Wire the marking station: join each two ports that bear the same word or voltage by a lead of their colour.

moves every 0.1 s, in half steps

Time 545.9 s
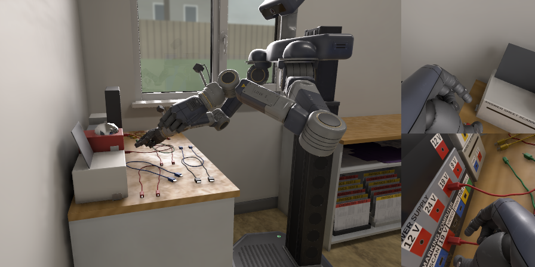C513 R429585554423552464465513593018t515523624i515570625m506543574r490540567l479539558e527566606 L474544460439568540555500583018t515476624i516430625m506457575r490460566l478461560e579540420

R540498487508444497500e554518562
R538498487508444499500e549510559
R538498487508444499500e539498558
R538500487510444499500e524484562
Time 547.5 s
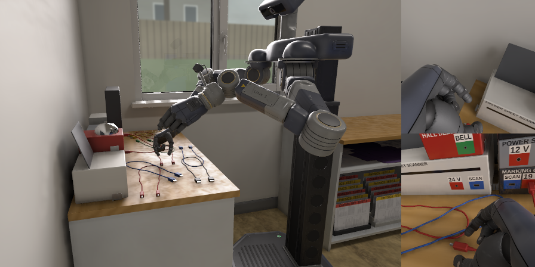C513 R460591539515568429402501480018t515524624i515570625m506543574r490540566l478539560e511515637 L474544460439568540555500583018t515476624i516430625m506457575r490460566l478461560e579540420

hold
hold
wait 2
R502498500
hold
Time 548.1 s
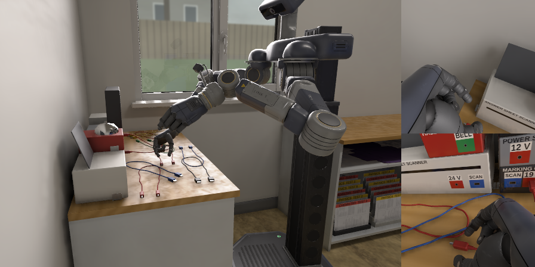C513 R460592539515568429402501480018t515524624i515570625m506543574r490540566l478539560e512515637 L474544460439568540555500583018t515476624i516430625m506457575r490460566l478461560e579540420

R502496500
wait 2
R502500500
hold
R499504496t500504500i500496500
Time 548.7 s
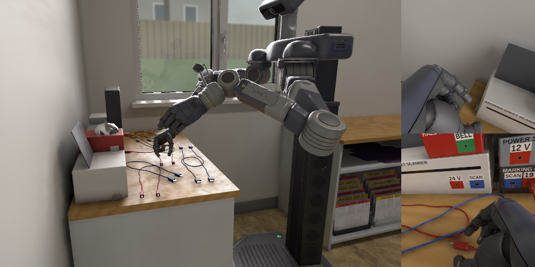C513 R460592538515568429402501480018t515524624i515570625m506543574r490540566l478539560e512515637 L474544460439568540555500583018t515476624i516430625m506457575r490460566l478461560e579540420

R493512489
R492520485498498502500t500504500
R492526485t500504500i500496500
R495528489t500504500
